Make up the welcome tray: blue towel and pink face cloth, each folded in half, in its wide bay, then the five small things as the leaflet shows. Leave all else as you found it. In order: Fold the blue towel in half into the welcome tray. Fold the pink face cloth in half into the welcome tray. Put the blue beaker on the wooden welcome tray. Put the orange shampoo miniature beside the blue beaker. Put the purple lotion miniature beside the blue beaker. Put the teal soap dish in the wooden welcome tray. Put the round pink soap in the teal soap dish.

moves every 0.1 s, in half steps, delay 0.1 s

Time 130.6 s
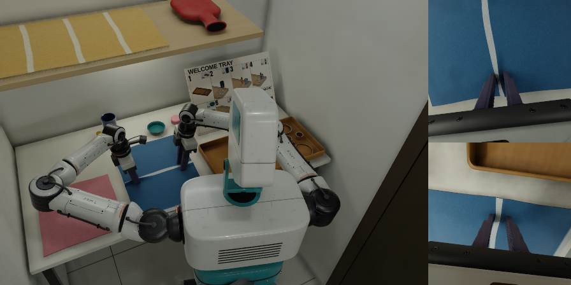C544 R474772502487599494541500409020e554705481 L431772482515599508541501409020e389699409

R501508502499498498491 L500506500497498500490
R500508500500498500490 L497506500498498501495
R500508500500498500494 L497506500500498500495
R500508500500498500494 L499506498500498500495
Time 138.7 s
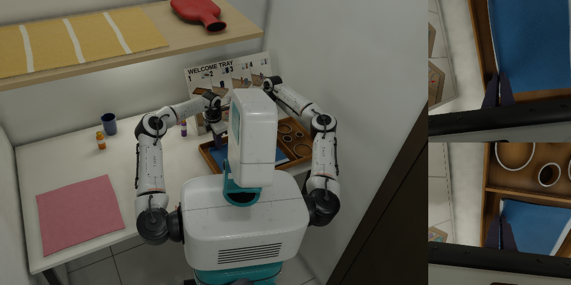C544 R556768546488599494542500409013e600701484 L513768527516598507543500410008e454690465

L500500500
hold
R498494501 L500494500
R497470508 L498470507
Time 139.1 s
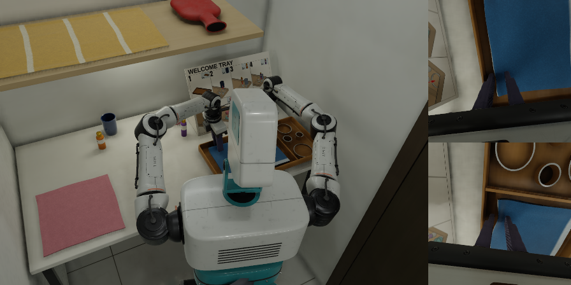C544 R556768547488599494542500409025e600701484 L513768527516599507543500410024e454689465

R491444508 L492444509
R477434488500504500503 L477434498500504500503
R463438466500510500506e511456488 L459438480500510500506e463460479
R446456443500514500500 L439454465500516500500
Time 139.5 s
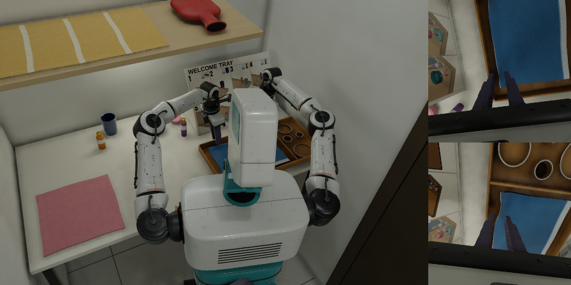C544 R552755544487599495539500408031e598694483 L508755526516599507540500408024e451683462

R432470427500518500503 L423472456500518500509
R425480422500520500500 L416480454498520501500
R425480422498520501504 L416480454498520501504
R423480429497520503500 L417480461498520501500
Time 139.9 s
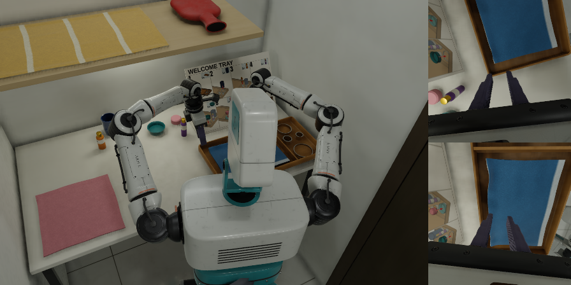C544 R536750528487599497526500403038e601688480 L491749516516599505526501403037e433679454

R417482437498520504500 L413482469498520501500
R412486449498520504500 L409486480498520501500e447502466
R408488457498520504500 L406488488498520501500e456504470
R403490467498520507500 L404490498497520503500e465510477
